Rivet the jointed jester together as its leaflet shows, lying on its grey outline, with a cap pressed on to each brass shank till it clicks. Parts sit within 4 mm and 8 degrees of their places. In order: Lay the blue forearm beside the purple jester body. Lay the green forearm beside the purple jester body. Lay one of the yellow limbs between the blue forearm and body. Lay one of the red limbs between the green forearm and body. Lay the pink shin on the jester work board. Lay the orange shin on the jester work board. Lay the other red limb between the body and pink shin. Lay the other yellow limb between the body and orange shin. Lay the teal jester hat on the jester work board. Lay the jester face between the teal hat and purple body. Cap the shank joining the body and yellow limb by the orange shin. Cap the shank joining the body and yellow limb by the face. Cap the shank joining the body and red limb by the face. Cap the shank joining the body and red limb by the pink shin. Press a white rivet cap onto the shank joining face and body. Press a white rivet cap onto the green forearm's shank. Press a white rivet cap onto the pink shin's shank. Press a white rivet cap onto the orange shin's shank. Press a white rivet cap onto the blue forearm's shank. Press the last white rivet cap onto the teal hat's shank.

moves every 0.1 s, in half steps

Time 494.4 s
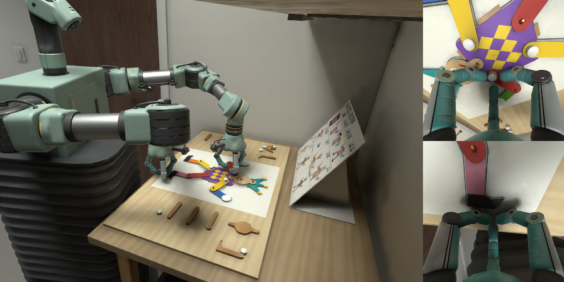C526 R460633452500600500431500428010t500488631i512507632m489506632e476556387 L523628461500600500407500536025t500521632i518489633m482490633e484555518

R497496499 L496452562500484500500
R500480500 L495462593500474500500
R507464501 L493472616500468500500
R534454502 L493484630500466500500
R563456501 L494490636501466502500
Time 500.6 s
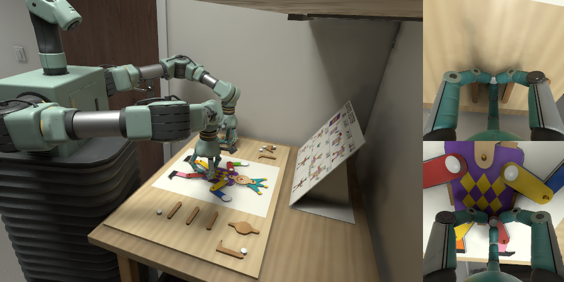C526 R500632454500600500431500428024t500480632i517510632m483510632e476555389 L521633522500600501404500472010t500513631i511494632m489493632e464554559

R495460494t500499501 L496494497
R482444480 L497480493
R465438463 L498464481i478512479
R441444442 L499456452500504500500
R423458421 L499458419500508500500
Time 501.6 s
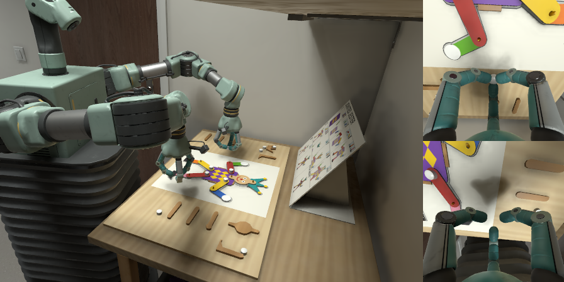C526 R475619427501600501431501428025t500479633i518510632m482511632e469543361 L522625489500600501402500482010t500513632i511494632m489493632e474548542

R436498435 L500498360497512499500
R450498451 L501498362498514501500
R463498464 L501498367498514501500
R477498480 L500498378500514500500
L498500397499514498500
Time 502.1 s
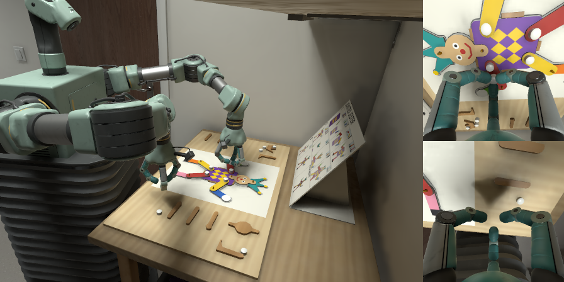C526 R466619418501600500431501428025t500479633i518510632m482511632e464543350 L522625461499600500400499492010t500513632i511494632m489493632e483548519

L498502421499512498500
L498502444499510498500
L499500470
L498498487
hold
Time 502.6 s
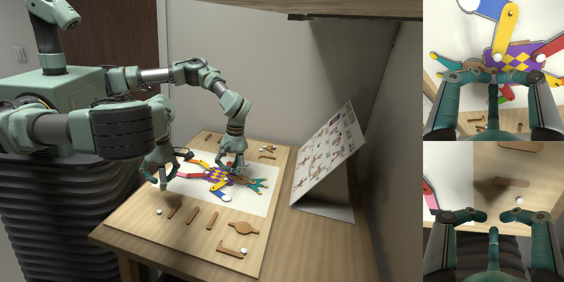C526 R466619418500600500431500428025t500479633i518510632m482511632e464543350 L522625451500600500400500497010t500513632i511494632m489493632e485550509

hold
hold
hold
L496498502
L497498504
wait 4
R498498501
hold
hold
L497506499
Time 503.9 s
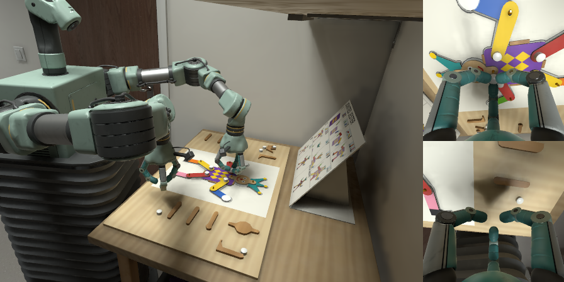C526 R466619418500600500431500428025t500479633i518510632m482511632e464543350 L522626451500600500400500497010t500513632i511494632m489493632e485550509

L497514499
L497518499
L498516501
L498514501
L498512501
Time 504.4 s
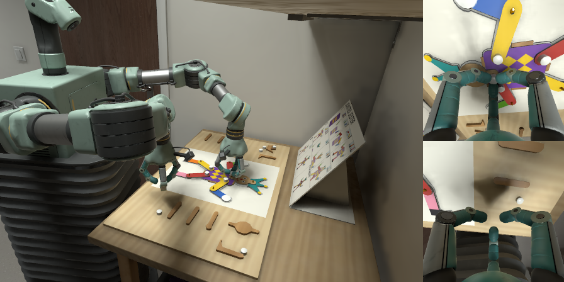C526 R466619418500600500431500428025t500479633i518510632m482511632e464543350 L522629451500600500400500497010t500513632i511494632m489493632e485552509

L498512501
L498510501
L498512501
L498512501
L496516502t500485489i478512478m521513480
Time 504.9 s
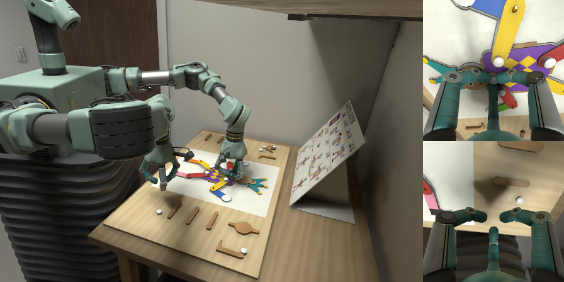C526 R466619418500600500431500428025t500479633i518510632m482511632e464543350 L523631451501600500400501497010t500513631i511494632m489493632e486554509

L496522502
hold
L496520502t500484488i479512480
hold
hold
L496508502t500492495i488507491m512507491
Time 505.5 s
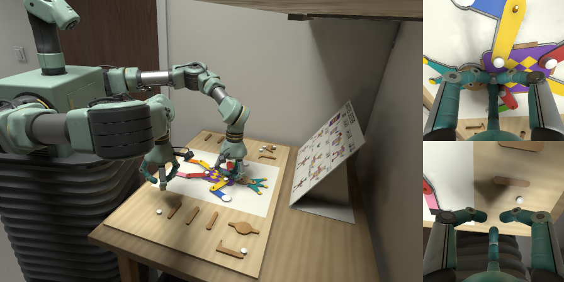C526 R466619418500600500431500428025t500479633i518510632m482511632e464543350 L523632451501600500400501497010t500513631i511494632m489493631e486554509

L496498502t500500501i499500500m501500500
L496496502t500502500i501499500m499499500
Lt500503500i502499500m498499500
Lt500504500i503498500m497498500
L496494502t500506500i505497500m495497500
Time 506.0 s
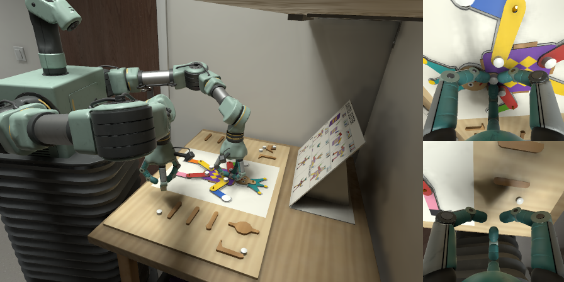C526 R466619418500600500431500428025t500479633i518510632m482511632e464543350 L523631451500600500400500497017t500517631i514492632m486492632e486554509

L496480502t500504501
L498466501
L498450501t500501501i502499501m498499501
L497444499
L496446500
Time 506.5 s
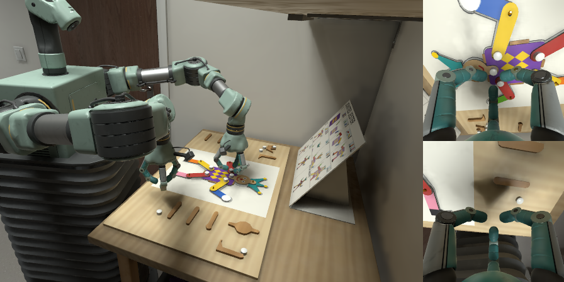C526 R466619418500600500431500428025t500479633i518510632m482511632e464543350 L523623451500600500400500497025t500521633i518490633m482489633e485549509

L496456500
L498472501
hold
hold
hold
hold
